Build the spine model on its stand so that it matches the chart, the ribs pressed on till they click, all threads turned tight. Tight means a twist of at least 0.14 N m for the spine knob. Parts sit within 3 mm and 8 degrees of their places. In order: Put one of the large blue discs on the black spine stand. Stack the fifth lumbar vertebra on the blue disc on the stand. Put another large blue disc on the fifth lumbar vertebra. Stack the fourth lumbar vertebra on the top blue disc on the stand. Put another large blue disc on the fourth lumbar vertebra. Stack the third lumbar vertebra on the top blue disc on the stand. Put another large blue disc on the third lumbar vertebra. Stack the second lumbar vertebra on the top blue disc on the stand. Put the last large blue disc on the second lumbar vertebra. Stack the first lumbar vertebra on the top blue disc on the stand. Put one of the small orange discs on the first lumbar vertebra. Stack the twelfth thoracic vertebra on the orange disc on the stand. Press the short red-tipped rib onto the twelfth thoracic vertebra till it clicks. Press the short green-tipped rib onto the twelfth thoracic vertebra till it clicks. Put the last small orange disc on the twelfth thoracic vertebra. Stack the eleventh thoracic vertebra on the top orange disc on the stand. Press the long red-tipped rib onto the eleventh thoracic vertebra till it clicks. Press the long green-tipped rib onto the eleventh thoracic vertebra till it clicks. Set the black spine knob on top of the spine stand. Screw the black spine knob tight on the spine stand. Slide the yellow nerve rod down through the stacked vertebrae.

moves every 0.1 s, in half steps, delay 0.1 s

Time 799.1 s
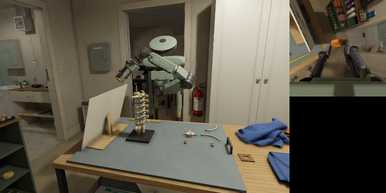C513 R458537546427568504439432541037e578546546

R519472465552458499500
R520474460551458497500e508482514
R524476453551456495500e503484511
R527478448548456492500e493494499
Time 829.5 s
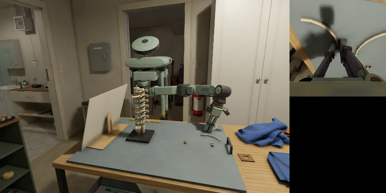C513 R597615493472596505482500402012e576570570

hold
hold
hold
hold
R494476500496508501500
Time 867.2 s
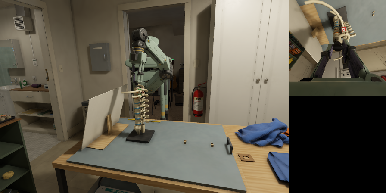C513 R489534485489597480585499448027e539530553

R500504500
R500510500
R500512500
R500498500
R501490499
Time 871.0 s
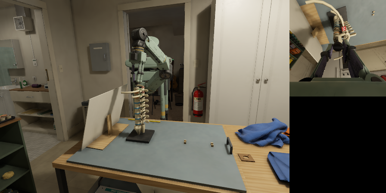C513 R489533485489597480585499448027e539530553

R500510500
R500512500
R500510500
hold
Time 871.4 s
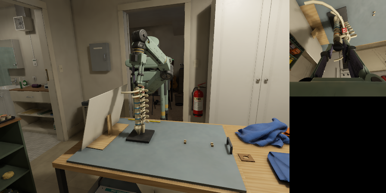C513 R488535485489597480585499448027e540531553

R500498500
hold
hold
hold
hold
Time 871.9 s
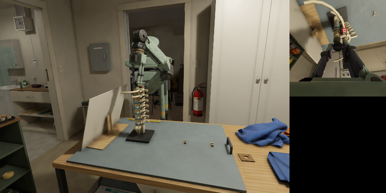C513 R488535485489597480585499448027e540531552

hold
R501496501500500500508
R504496501501498501500
R504496501501496501500
R501496501503486503510
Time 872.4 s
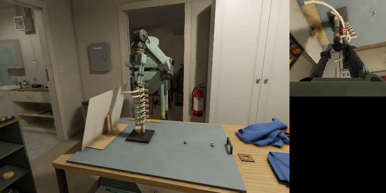C513 R489535485488597480586500449028e540531552

R501500501506450509500
R500500500510412516500
R500500500513394521500
R500500500514390523500
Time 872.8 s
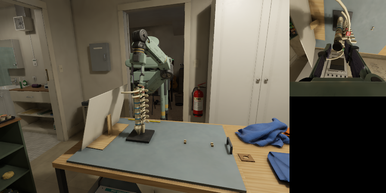C513 R489535485489597481599511498038e540529554

R500504500514386523500
R500506500513388521500
R500506500511386523500e506494509
R500506500511386523500e506502503
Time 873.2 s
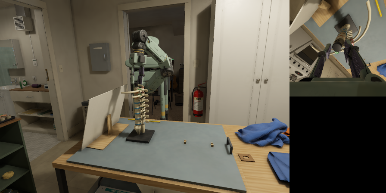C513 R489535485489598481574521564038e540527556

R501506499514386523500e503504500
R500502500514386523500e500500500
R500500500513388521500e500500500
R500500500513388521500e501500501
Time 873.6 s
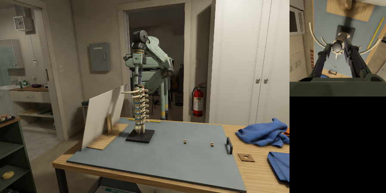C513 R489536485489598481491518598038e541527557

R500500500511388523500e503502500
R500500500511388523500e503502500
R500500500513386521500e500500500
R500500500514386523500e500498500
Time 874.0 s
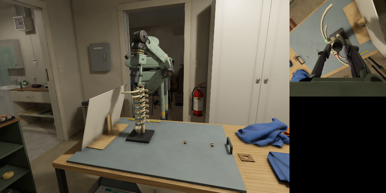C513 R489536485489597481428506569038e541527557

R500500500514386523500e500500500
R500500500513388521500e500500500
R500500500513386521500e500500500
R500500500511386523500e501500501
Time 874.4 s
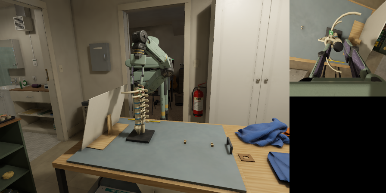C513 R489536485489598481402486485038e541527557

R500500500511388523500e503502500
R500500500514386523500e500500500
R500500500514386523500e499500499
R500500500513386521500e500500500
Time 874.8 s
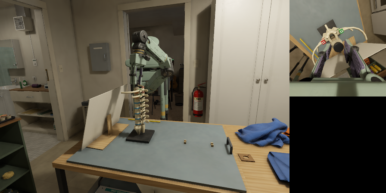C513 R489536485489598481447478418038e541527557

R500500500513388521500e500500500
R500500500513394521500e500500500
R500500500508432514500
R500500500503474506500
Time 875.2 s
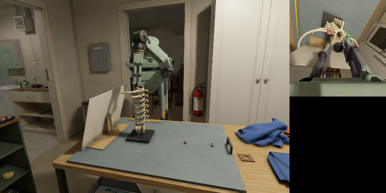C513 R489536485489598481514483402038e541527557

hold
hold
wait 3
R500498500
hold
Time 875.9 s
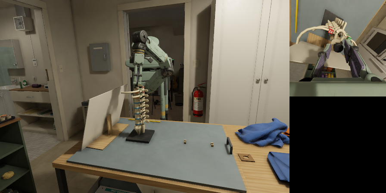C513 R489536485489597481516483403038e541526557

hold
hold
R500500500506456509500e500502497
R500500500508424514487e500504497
R500500500501476504500
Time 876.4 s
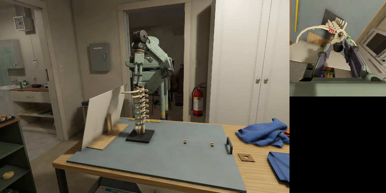C513 R489536485489598481535486407038e541527557

R500500500493560487500
R500500500489604480500
R500502500489614477500
R500500503489612477500
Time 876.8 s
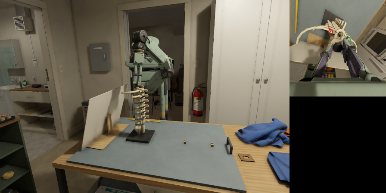C513 R489536485489597481506481402029e541529555

R500500503486612477500e500520483
R500500503486616477500
R500500503489616477500
R499502504489616477500
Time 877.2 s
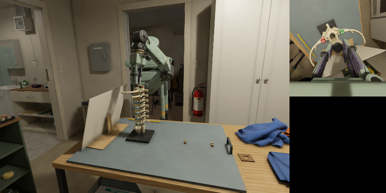C513 R489536485489597480425479438029e540533551

R501502504489614477500e500504497
R501500504489612477500
R501500504487614476500e500496503
R501500504487612476500
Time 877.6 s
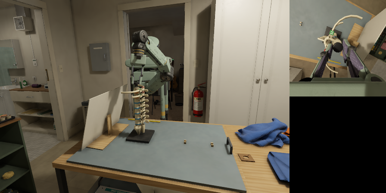C513 R488536485488597481401491515029e540534551

R503500503487614476500e500496503
R503498503487616476500
R501498501487614476500e500494503
R501496501487614476500
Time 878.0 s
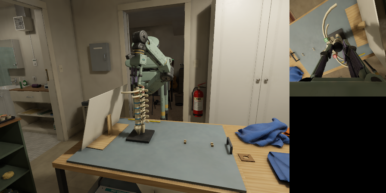C513 R489536485488597481434507575029e540534551

R500496503486614477500e500496503
R501498504486614477500
R501498504486614477500e503496503
R500498503486612477500
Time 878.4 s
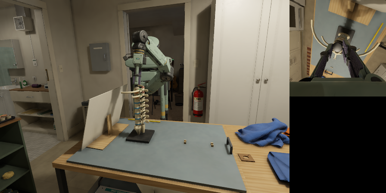C513 R489536485489598481520521596029e540534550

R500498503486616477500e503498503
R500498503487614479500e501496504
R501498504489612477500
R501498504487614476500e499498501
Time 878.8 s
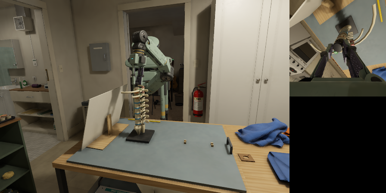C513 R489536485488597481586520548029e540534551

R501498504487612476500
R501498504487612476500e500496503
R503498503490598479510
R503498503499526493509e501490507
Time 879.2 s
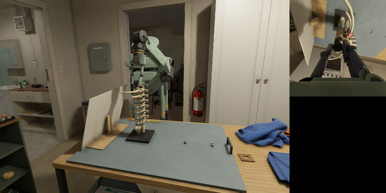C513 R488536485488597480595505470029e540534551

R503498503507442510500
R501500501511396520500
R500500500513386521500
R499500499514386523500
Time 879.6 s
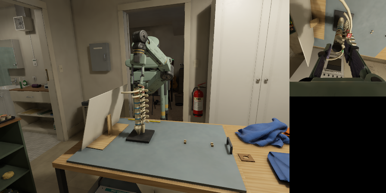C513 R489536485489598481599511498038e541532552

R499500501511388523500
R500502500511386523500
R500500500513388521500
R500500500513386524500
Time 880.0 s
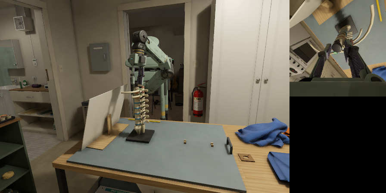C513 R489536485489597480567522571038e541528555

R500500500513386524500e501494507
R501500501511388523500e501502499
R501500499513388521500e500504497
R500502500514388523500e500500500
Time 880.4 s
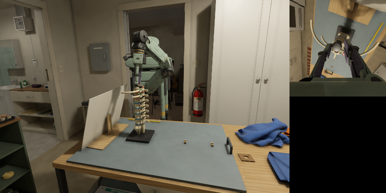C513 R489536485489597480480517597038e541527557

R500500500514388523500e500500500
R500500500513386521500e500500500
R500500500513386521500e501500499
R500500500511386523500e503500503
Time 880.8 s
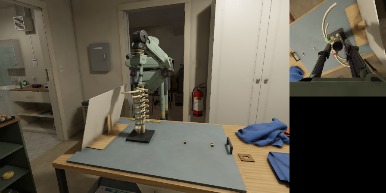C513 R489536485489598481415501553038e541527557

R500500500511388523500e500500500
R500500500513386521500e500500500
R500500500514388523500e499500499
R500500500514386523500e500500500
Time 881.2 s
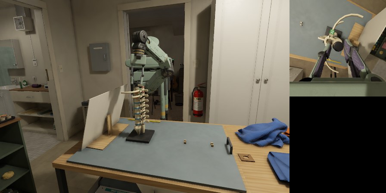C513 R489536485489597481402486486038e541527557

R500500500513388521500e500502500
R500500500513388521500e500500500
R500500500511386523500e501500499
R500500500511386523500e501498501
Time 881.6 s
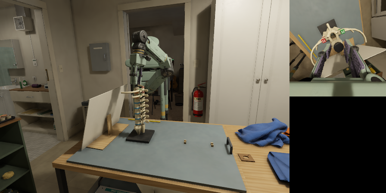C513 R489536485489598481446478419038e541527557

R500500500513394521500e500500500
R500500500508432514500
R500500500503474506500
R500500500
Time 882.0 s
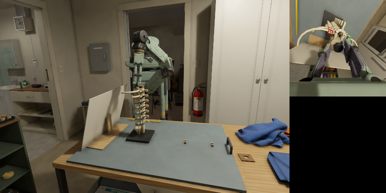C513 R489536485489597481514482403038e541527557

hold
R500500500501494501500
R500500500506456509500e499502496
R500500500508428514488e499504496
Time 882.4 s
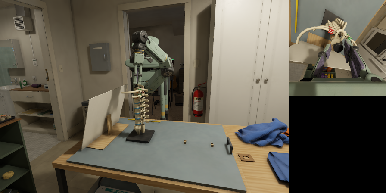C513 R489536485489597481518483403038e541526557

R499500499503482503500
R500500500493560487500
R500500500487606479500
R499500501487614479500
